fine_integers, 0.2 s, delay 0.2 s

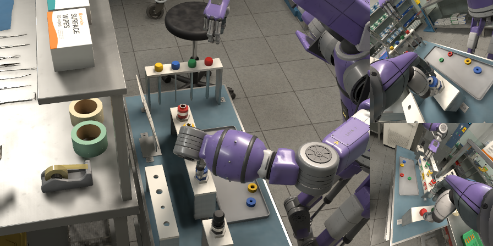R 375 -288 273, 0 -1 -100, 56 83 0, 40, tips 15 19 124, 24 74 125, 6 74 126, -9 41 66. L 520 149 148, -1 0 -100, 37 93 0, 24, tips 14 -25 124, 24 -64 125, 6 -65 125, -10 -42 56. Base. Camera 773 1155 1268, -15 -72 -68, -98 19 1
37507,-28849,27345,9177,29981,-79,4035,1507,1875,12417,2402,7401,12508,619,7418,12570,-950,4057,6618,51962,14938,14834,-5823,-30803,-10,2440,1420,-2491,12390,2417,-6404,12541,634,-6459,12498,-1017,-4220,5597,0,0,0

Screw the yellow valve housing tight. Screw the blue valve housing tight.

37485,-28827,27352,9174,29978,-84,4007,1523,1880,12419,2399,7406,12506,617,7423,12567,-948,4057,6628,52006,15027,14834,5067,-31008,-49,1019,1673,-3859,12114,2215,-5622,12334,586,-5753,12300,-1017,-4302,5602,0,0,0
